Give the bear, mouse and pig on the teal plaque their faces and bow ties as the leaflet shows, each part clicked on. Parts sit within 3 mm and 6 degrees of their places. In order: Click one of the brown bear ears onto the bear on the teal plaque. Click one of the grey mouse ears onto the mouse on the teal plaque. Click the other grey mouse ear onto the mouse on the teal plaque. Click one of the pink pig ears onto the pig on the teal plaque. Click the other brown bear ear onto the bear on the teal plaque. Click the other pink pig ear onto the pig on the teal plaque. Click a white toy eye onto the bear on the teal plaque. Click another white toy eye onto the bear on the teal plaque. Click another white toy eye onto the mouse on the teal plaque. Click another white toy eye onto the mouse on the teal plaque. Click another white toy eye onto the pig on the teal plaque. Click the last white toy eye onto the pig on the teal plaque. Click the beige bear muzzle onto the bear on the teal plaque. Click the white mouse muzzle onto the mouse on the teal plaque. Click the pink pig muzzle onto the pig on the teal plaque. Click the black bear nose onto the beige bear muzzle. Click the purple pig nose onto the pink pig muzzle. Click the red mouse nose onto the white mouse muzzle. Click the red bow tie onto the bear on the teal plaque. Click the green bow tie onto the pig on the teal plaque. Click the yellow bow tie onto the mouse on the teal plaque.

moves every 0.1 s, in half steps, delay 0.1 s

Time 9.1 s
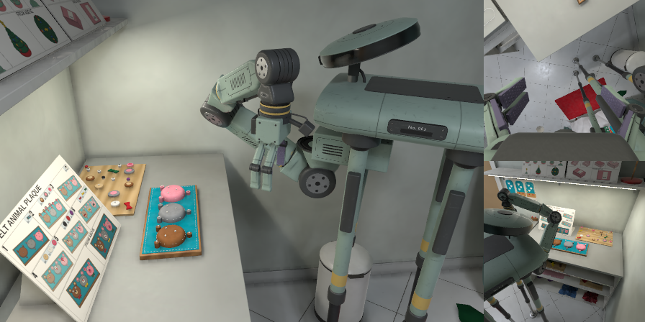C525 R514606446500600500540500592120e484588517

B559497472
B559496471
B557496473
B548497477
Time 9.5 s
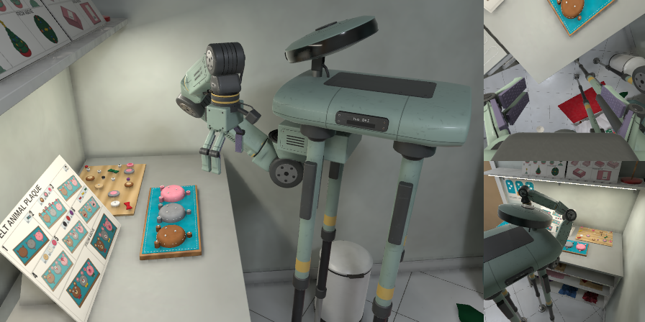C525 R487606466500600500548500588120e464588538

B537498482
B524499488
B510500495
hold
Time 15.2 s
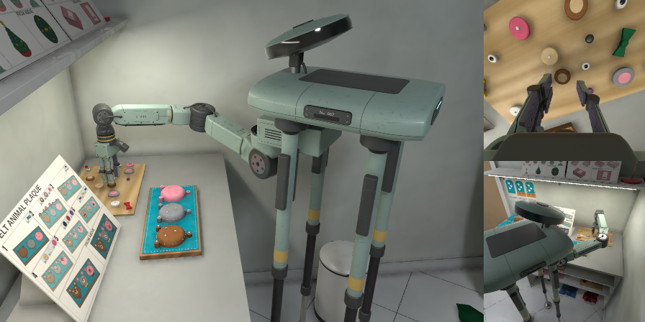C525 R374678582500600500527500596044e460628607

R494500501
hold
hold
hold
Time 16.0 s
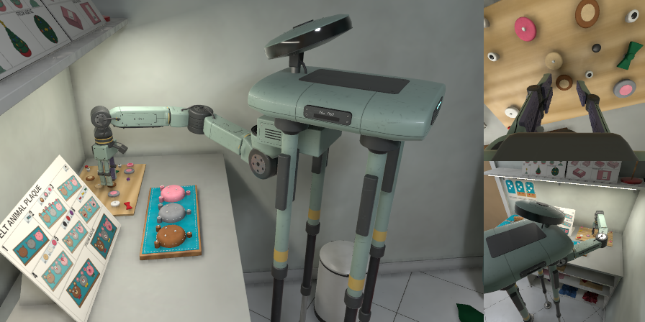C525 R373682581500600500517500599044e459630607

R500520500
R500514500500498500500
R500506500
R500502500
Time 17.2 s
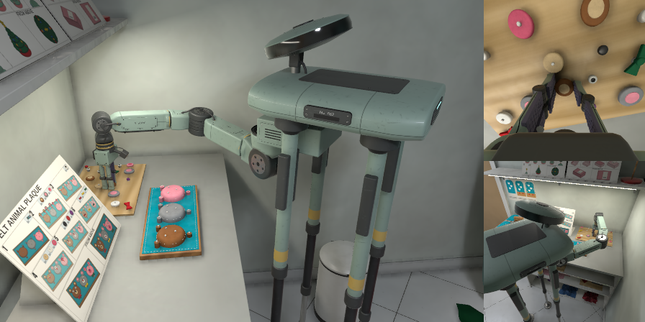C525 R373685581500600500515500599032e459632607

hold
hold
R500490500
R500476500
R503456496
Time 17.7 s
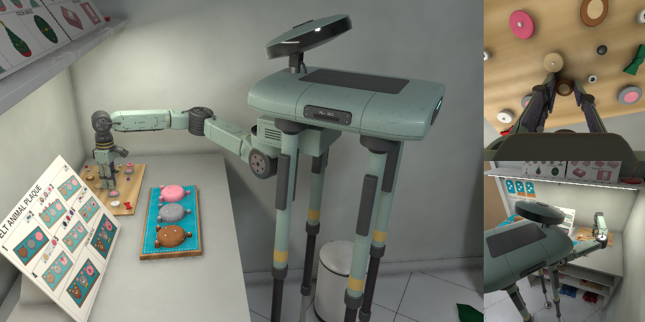C525 R373683581500600500515500599032e459630607

R509440487
R523432466500498500500
R539434443
R551448423500496500500
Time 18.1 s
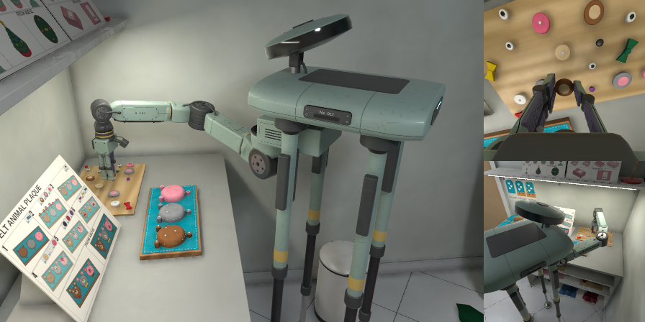C525 R376671576499600500514500599032e460625607

R559468413
R562486409498498496500
R561494407498498496500
R561498407499498498500
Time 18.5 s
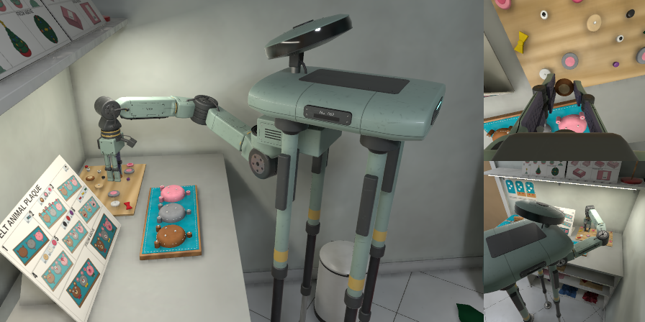C525 R389665557499600500512500599032e462620608

R563500406499498498500
R563502406499498498500
R560502405499498498500
R562500405499498498500
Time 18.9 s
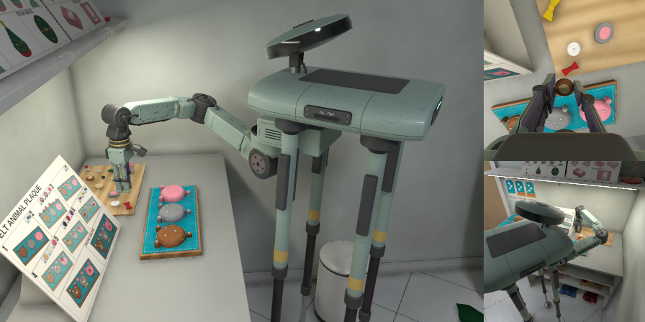C525 R402665537499600501510499599032e461618605

R562500405499496498500
R561500407
R563502406497498499500
R561502407497498499500
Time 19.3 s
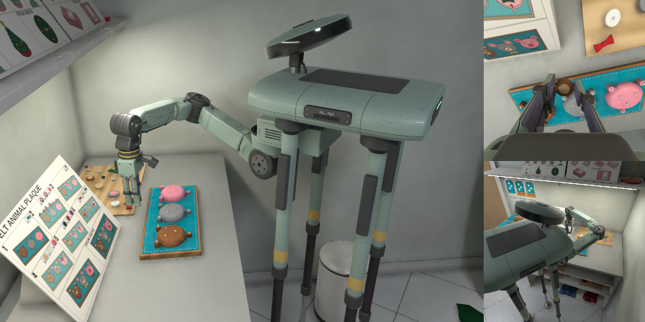C525 R416664516500600501508499600032e456615598

R561502407500498500500
R561504407500498500500
R559508413499498498500
R550514426499498498500
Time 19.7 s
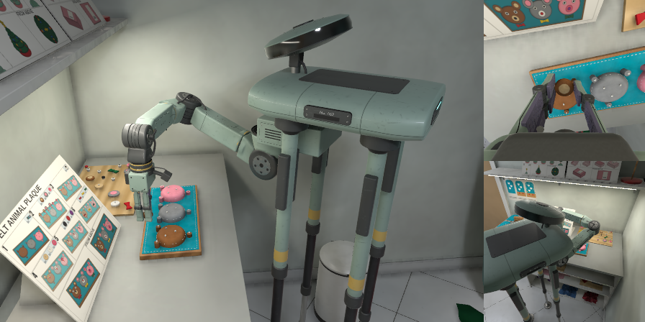C525 R429665496499600501507499600032e449612586

R540518440
R523520462498498501500
R513520480
hold
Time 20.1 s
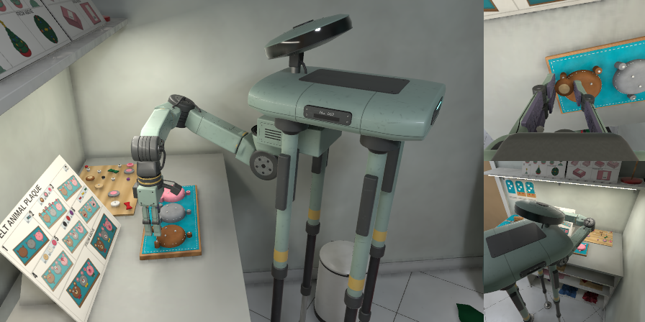C525 R437669485499600501506499600032e444611575

R500502500
hold
R500500500
R500502500
R500512500
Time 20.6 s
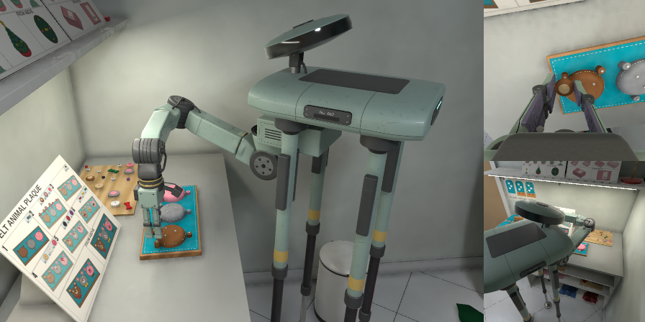C525 R437670485500600500505500600032e444612575

R501522502
R499524503
R499518503
R500514500
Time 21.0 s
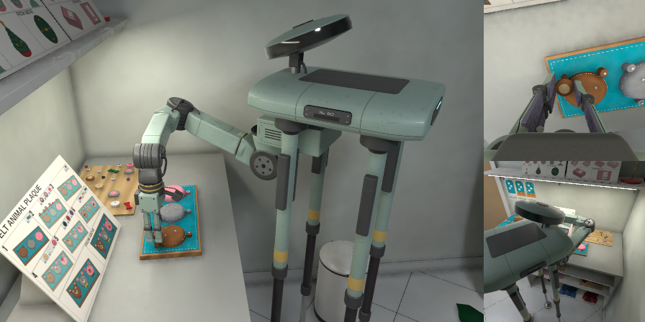C525 R437675485500600500505500600032e443614575

R500512500
R500514500
R500516500
R500518500
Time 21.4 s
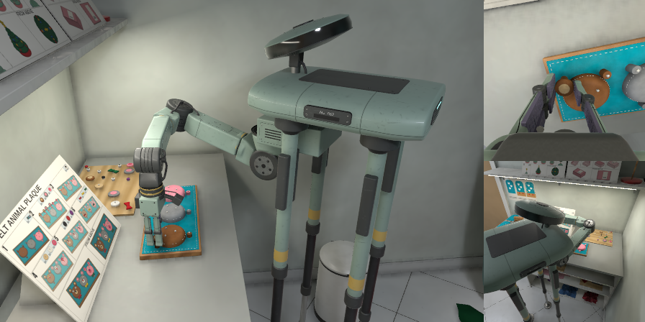C525 R437677485499600500505500600032e443615575

R500522500
R500524500
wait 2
R500510500
R500500500
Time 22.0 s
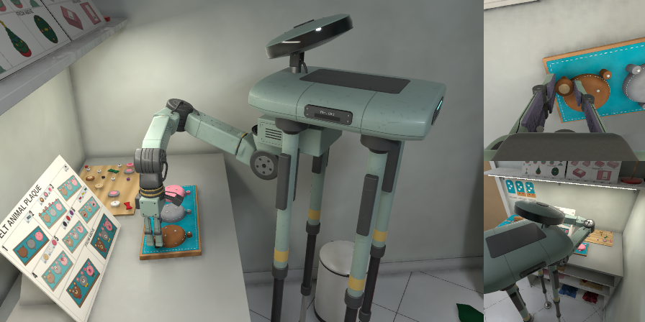C525 R437677485499600501505499600032e442615575

R500498500
hold
hold
R500498500
hold
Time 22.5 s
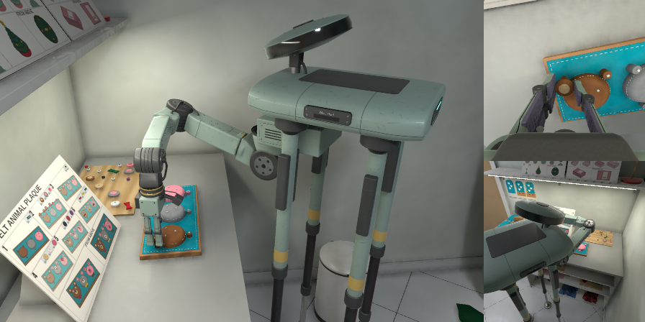C525 R437677485500600500505500600032e443615575

hold
hold
R500496500
R500492500
R500492500
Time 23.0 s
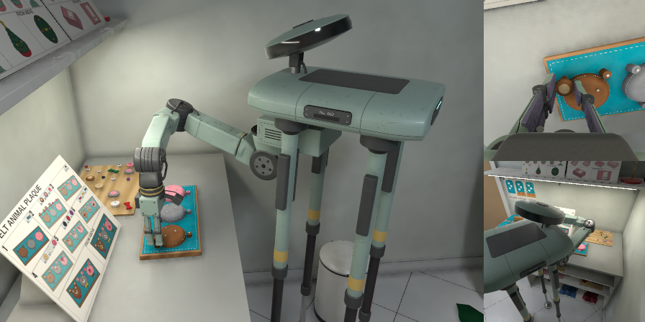C525 R437676485500600500505500600032e443614575

hold
hold
hold
R500498500
R500496500
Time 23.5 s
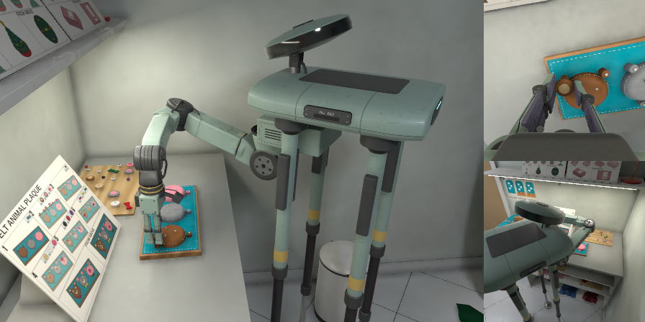C525 R437675485500600500505500600032e443614575

R500490500
R500486500
R500488500
R500492500
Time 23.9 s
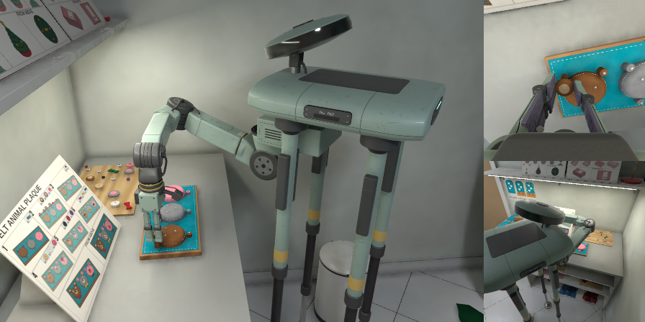C525 R437673485499600500505500600032e443613575

hold
hold
hold
R500512500
R500522500
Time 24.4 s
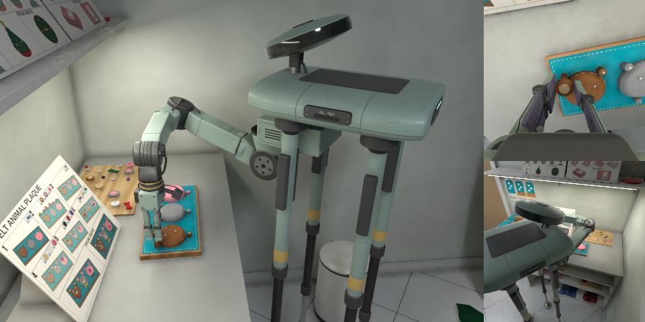C525 R437672485500600500505500600032e443613575

R500520500
R500514500
R500512500
R500516500
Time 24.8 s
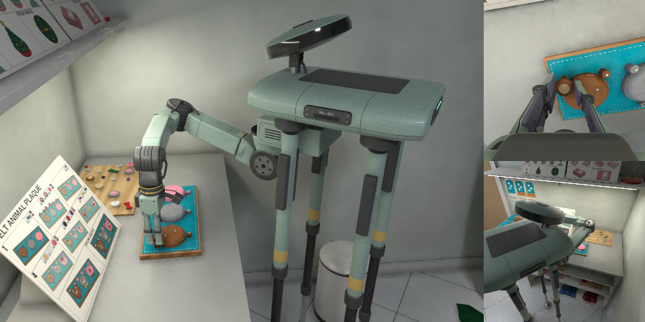C525 R437676485500600500505500600032e443614575

R500520500
R500528500
R500530500
hold
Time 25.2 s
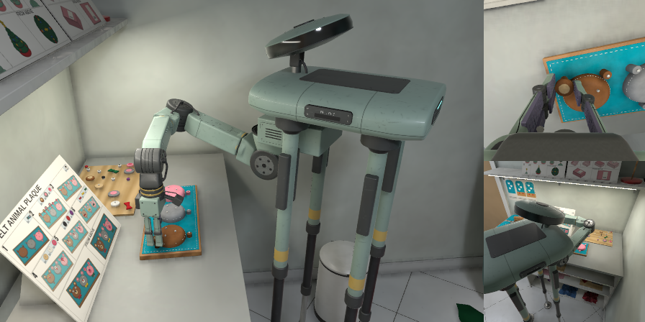C525 R437677485499600501505499600032e442615575

hold
R500514500
R500500500
R500498500
hold
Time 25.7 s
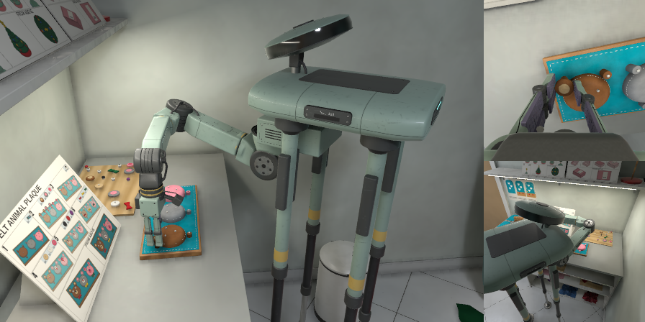C525 R437677485500600500505500600032e443615575

hold
hold
hold
R500494500
R500492500
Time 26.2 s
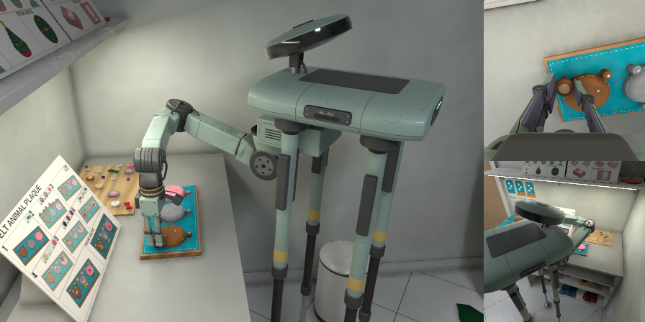C525 R437677485500600500505500600032e443615575

R500494500
hold
hold
hold
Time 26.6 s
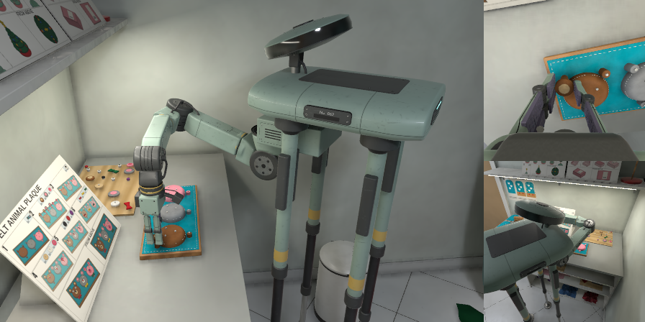C525 R437676485500600500505500600032e443614575

R500498500
R500494500
R500488500
R500484500
R500488500
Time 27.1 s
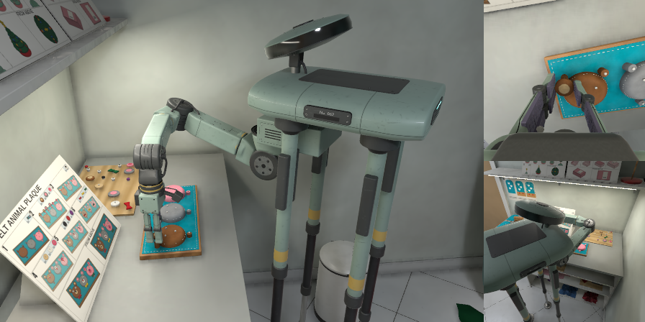C525 R437673485499600500505500600032e443613575

R500494500
hold
hold
hold
R500510500
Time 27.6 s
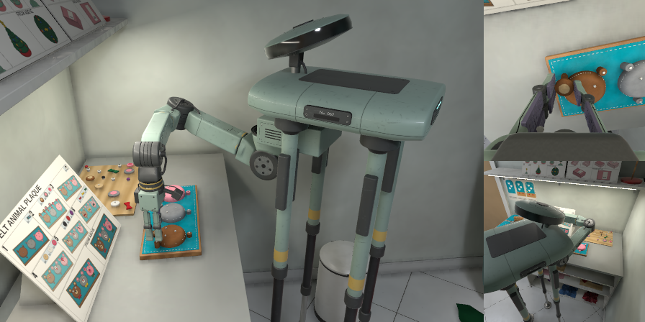C525 R437672485500600500505500600032e443613575

R500520500
R500520500
R500514500
R500512500
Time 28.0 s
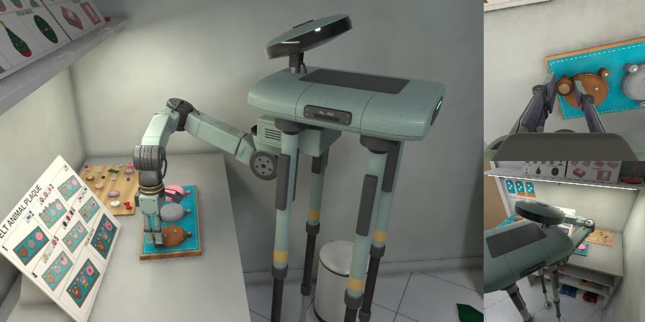C525 R437676485500600500505500600032e443614575

R500516500
R500524500
R500534500
R500536500
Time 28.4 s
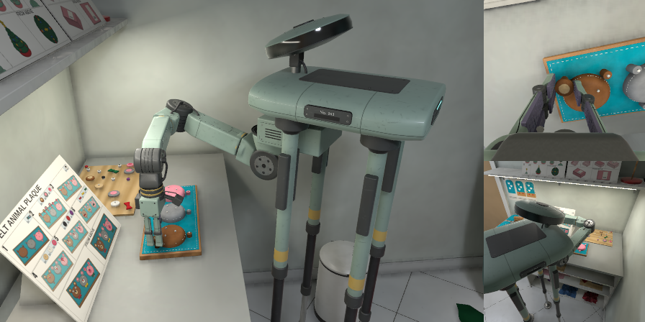C525 R437677485499600500505500600032e442615575

hold
hold
R500518500
R500502500
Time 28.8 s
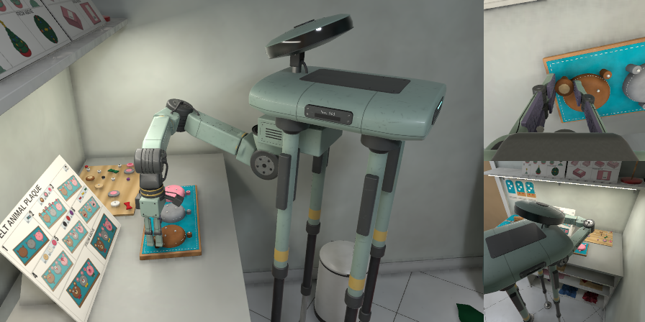C525 R437677485499600501505499600032e442615574

R500498500
hold
hold
hold
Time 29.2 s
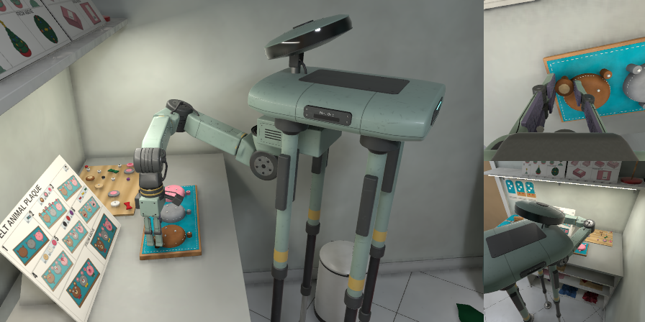C525 R437677485499600500505500600032e443615575

hold
R500494500
R500492500
R500494500
hold
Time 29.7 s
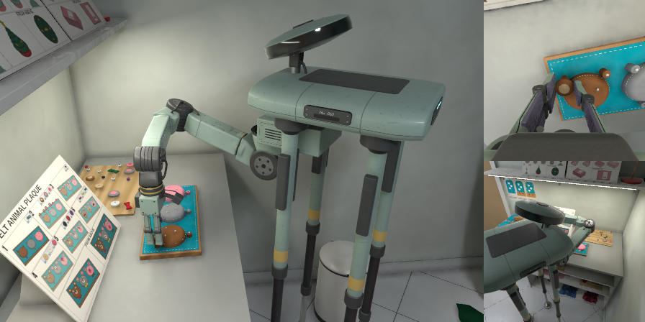C525 R437676485500600500505500600032e443614575

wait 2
R500498500
R500494500
R500488500
R500484500
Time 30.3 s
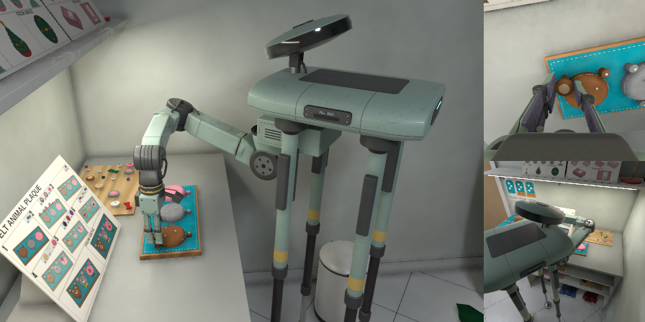C525 R437674485500600500505500600032e443614575

R500488500
R500494500
hold
hold
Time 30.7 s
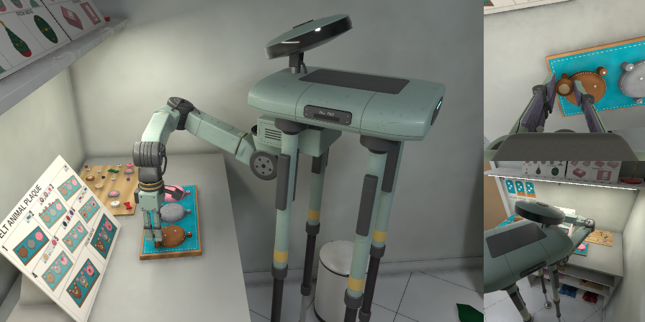C525 R437672485500600500505500600032e443613575

hold
R498506501
R496514502
R496518502
R498516501
R499514498
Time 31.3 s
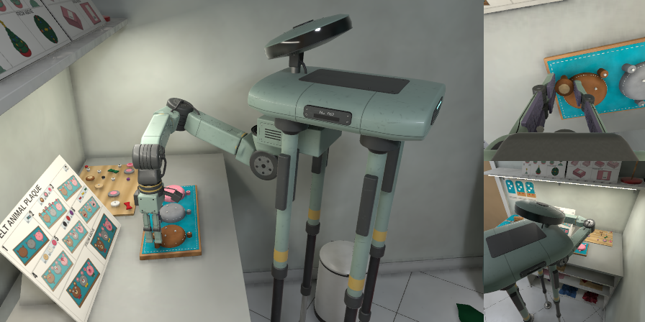C525 R437675485500600500505500600032e443614575

R500512500
R500514500
R500516500
R500524500
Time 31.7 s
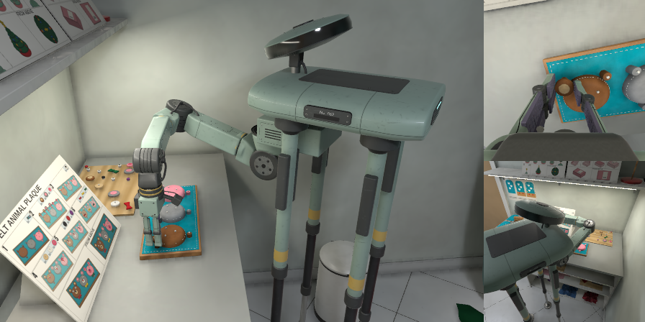C525 R437677485500600500505500600032e442615575

R500530500
hold
R500530500
hold
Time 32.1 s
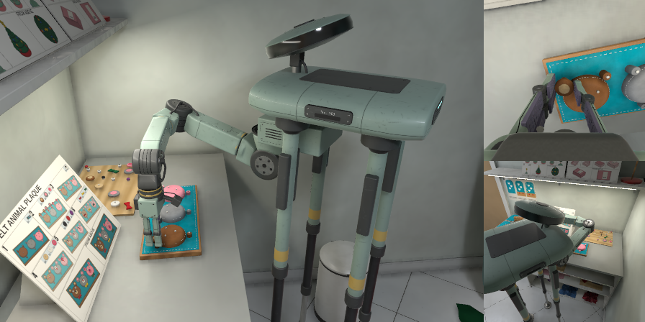C525 R436677485500600502506498600032e442615574

hold
R500514500
R500500500
R502498499
R502498499
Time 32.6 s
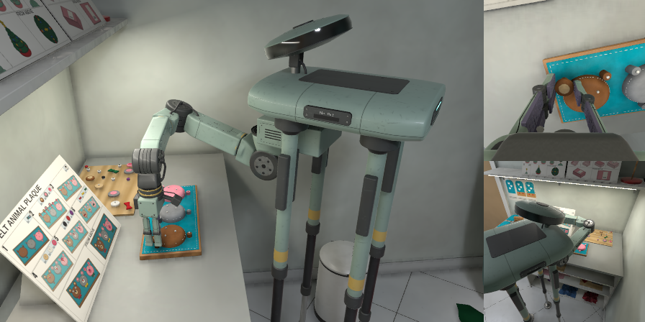C525 R436677485500600501506499600032e442615574

hold
hold
hold
R500496500
R500492500
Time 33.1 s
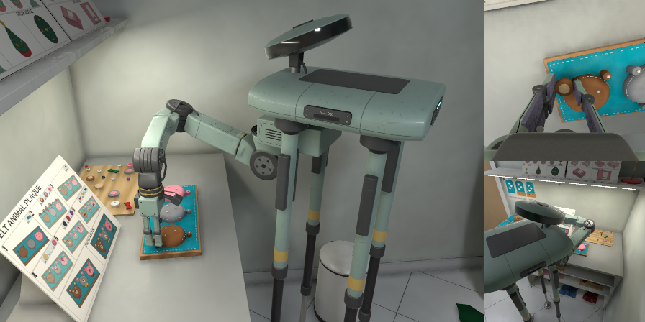C525 R437677485500600500505500600032e442615575

R500492500
hold
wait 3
R500498500
R500490500
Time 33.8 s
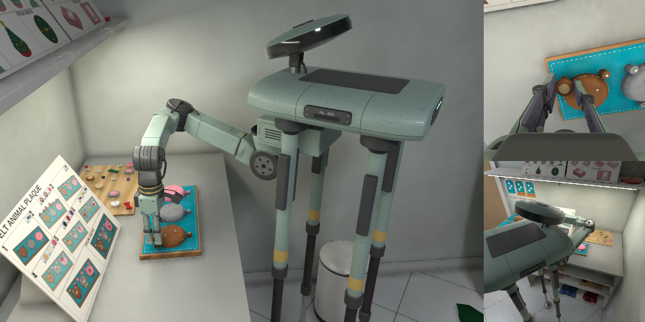C525 R437676485500600500505500600032e443614575

R500484500
R500488500
R500494500
hold
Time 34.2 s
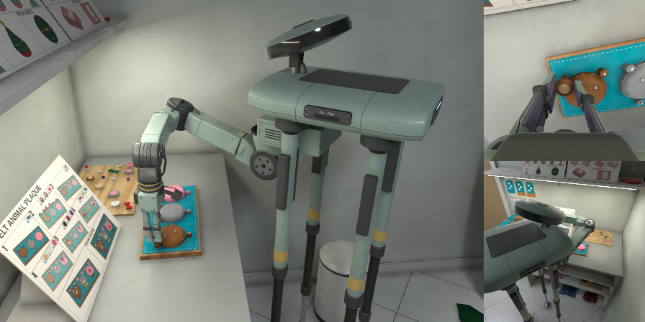C525 R437673485499600500505500600032e443613575

hold
hold
R500498500500496500500
R500496500500490500500
R500496500499482498500
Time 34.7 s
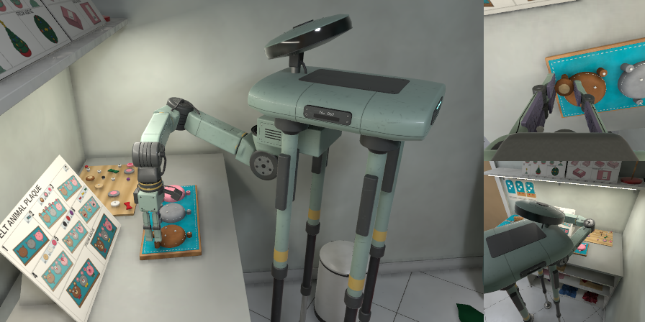C525 R437672485499600500503500600032e443613575

R500496500499474498500
R500498500500466500500e499502498
R500498500500462500500
R502496499500462500500
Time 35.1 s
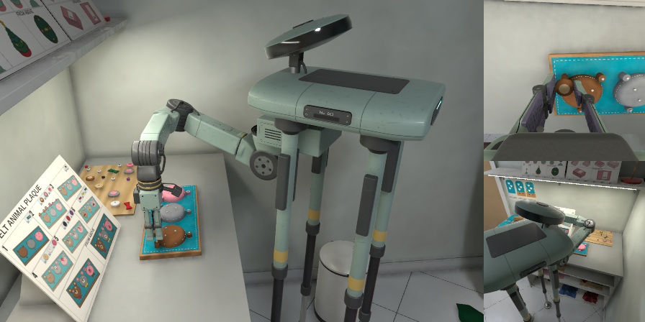C525 R437672485500600500482500598032e443615575

R500496500500462500500
R500498500500466500500
R500498500500470500500
R500500500500478500500
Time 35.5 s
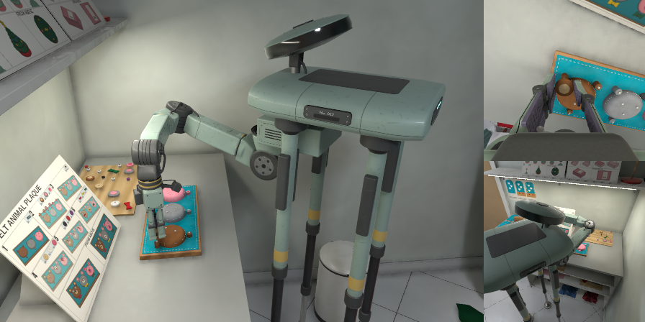C525 R437671485500600500456500590032e442617575

R499500498500486500500
hold
hold
hold
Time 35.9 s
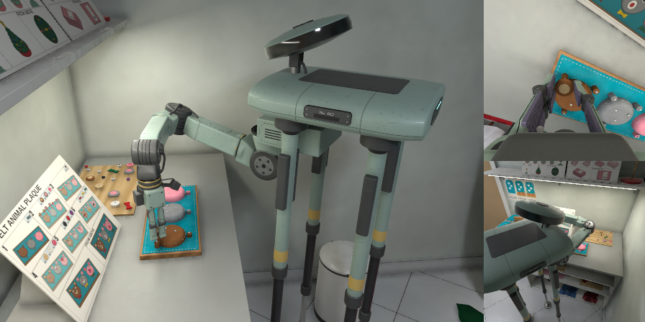C525 R437671485500600500448500585032e441618575

R499512503
R498524501
R498526501
R500520500
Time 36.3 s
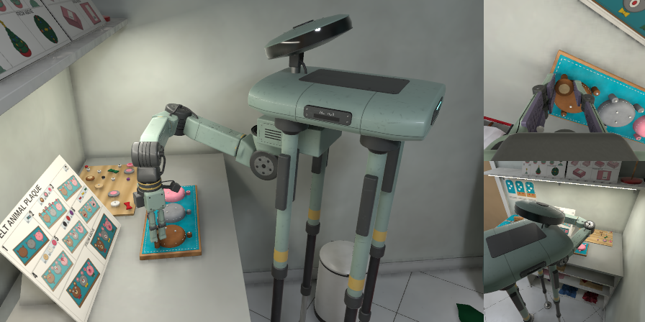C525 R436673485500600500448500586032e441619575

R500514500
R500510500
R500512500
R500516500
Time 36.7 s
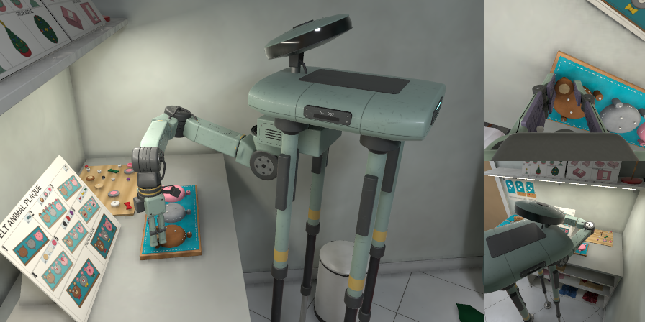C525 R436677485500600500448500586032e441621575

R500518500
R500524500
R501526502
hold
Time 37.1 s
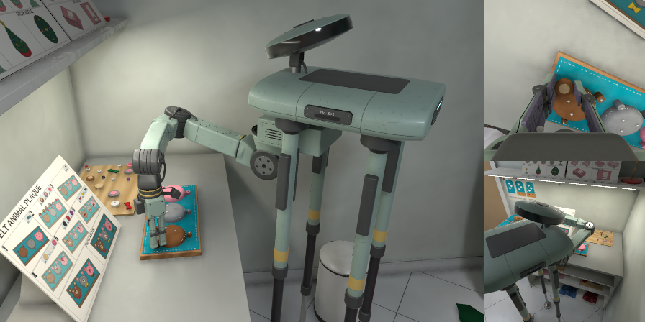C525 R436678485500600499448501586032e441621575

hold
R500512500
R500500500
R500498500
hold
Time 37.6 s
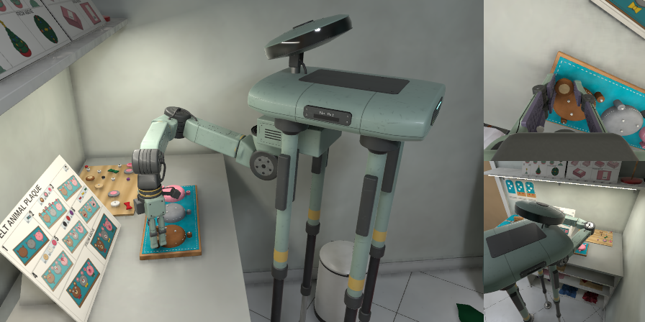C525 R436678485500600499448501585032e441621575

R500496500
R500496500503500501500
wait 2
R500498500503500501510
R500500500503500501509
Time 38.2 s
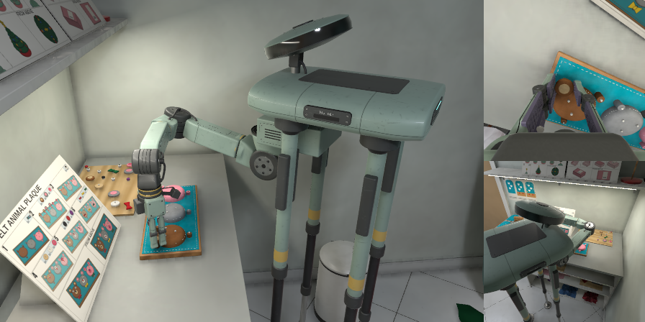C525 R436678485501600499448501585032e441621575

hold
hold
hold
R501498502
R500488500
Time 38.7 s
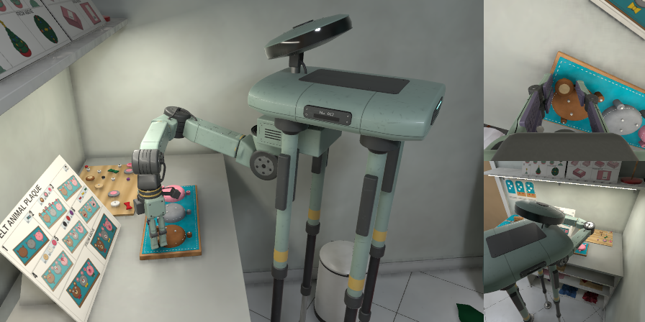C525 R436678485500600500448500585041e441621575

R499474503500500500512
R491458513500506500500
R478448529500512500500
R460456555500518500500
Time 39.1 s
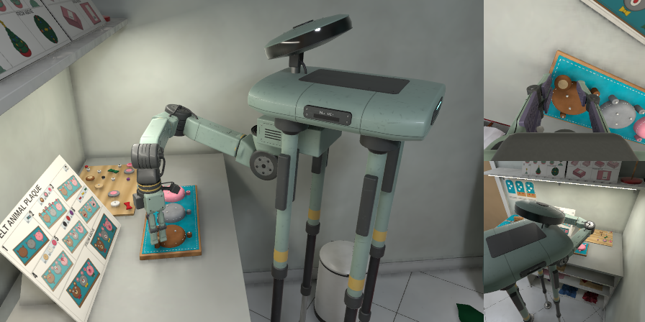C525 R435671487500600500451500587052e443617577

R444470577500520500500
R438486586500522500500
R435496590500524500500
R435502590500522500500
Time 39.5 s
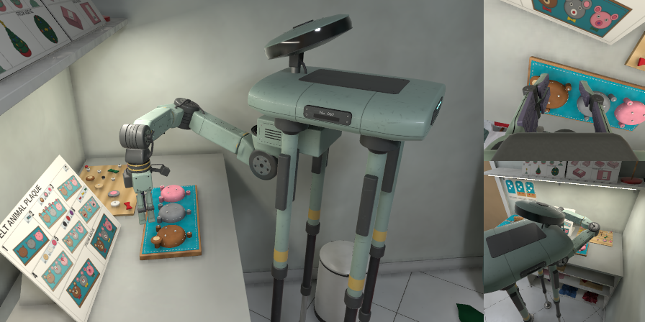C525 R423665503500600500465500594053e450618591

R434504593502522499500
R435506590503522501500
R435506590501522502500
R433506591501524502500
